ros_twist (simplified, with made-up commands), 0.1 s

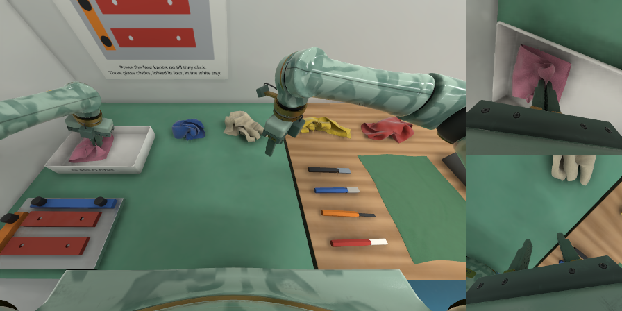R 455 -123 932, 0 1 -100, 77 -64 -1, 50. L 547 515 834, -5 41 -91, 11 -90 -42, 3. Base. Head 0 55. Camera 168 0 1291, 57 0 -82, 0 -100 0

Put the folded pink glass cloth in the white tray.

right_twist: {linear: {x: 0.000, y: 0.000, z: 0.000}, angular: {x: 0.00, y: 0.00, z: 0.00}}
right_gripper: {position: 0.051}
left_twist: {linear: {x: 0.000, y: 0.000, z: 0.000}, angular: {x: 0.00, y: 0.00, z: 0.00}}
left_gripper: {position: 0.035}
cmd_vel: {linear: {x: 0.000, y: 0.000}, angular: {z: 0.00}}
head: {pan: 0.00, tilt: 0.00}
